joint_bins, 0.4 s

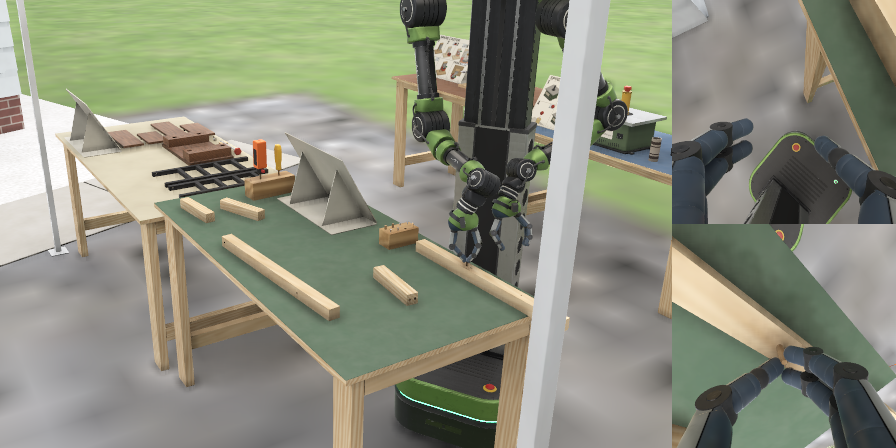R joints -50 8 73 -29 -91 -51, 395 88 867, 11 22 -97, -29 94 18, 0, tips 0 -9 145, 12 8 146, -12 4 145. L joints -40 -41 110 -16 -35 164, 240 187 873, 23 35 -91, 56 -81 -17, 59, tips 0 38 145, 12 -38 147, -12 -38 146. Torso joints 811. Base. Camera 2385 701 1815, -81 -44 -38, -47 88 0

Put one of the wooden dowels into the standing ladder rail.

128 129 126 128 129 129 1 128 131 127 128 127 128 128 125 127 128 128 128 128 128 128 121 128 128 128 128 128 128 128 128 128 128 128 128 128
